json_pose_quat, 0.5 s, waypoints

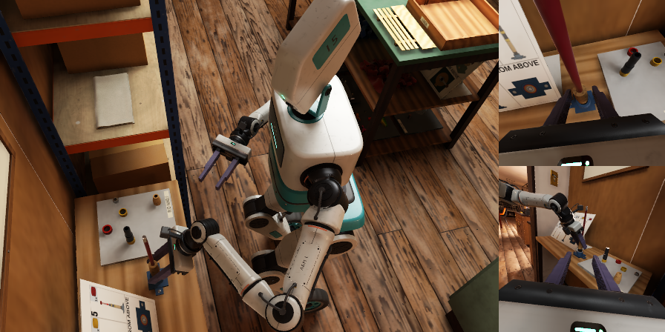R 342 6 140, 60 80 -10, 80 -60 0, 52. L 537 260 71, 63 4 -78, 6 -100 0, 52. Base. Camera 387 796 1311, -12 -58 -81, -99 14 5
{"right": {"position": [0.342, 0.006, 0.140], "rotation": [0.301, -0.661, -0.332, -0.602], "gripper": 0.052}, "left": {"position": [0.537, 0.260, 0.071], "rotation": [0.010, -0.942, -0.028, -0.334], "gripper": 0.052}, "base": [0.000, 0.000, 0.000]}

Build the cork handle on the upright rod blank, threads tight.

{"left": {"position": [0.497, 0.247, 0.071], "rotation": [0.007, -0.945, -0.023, -0.325], "gripper": 0.045}}
